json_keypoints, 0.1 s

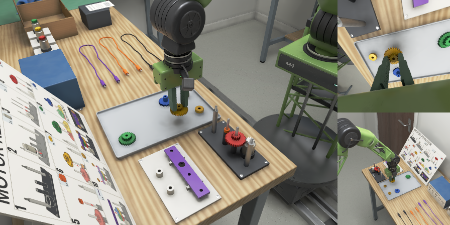R 760 -36 49, 0 0 -100, 99 -15 0, 22. Camera 1102 401 514, -44 -62 -66, -80 60 -4
{"arm": {"points": [759.9, -35.6, 168.7, 739.5, -32.5, 48.7, 781.1, -38.7, 48.8]}}

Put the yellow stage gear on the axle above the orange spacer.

{"arm": {"points": [756.2, -15.2, 202.4, 746.5, -14.3, 82.4, 766.3, -17.0, 82.4]}}
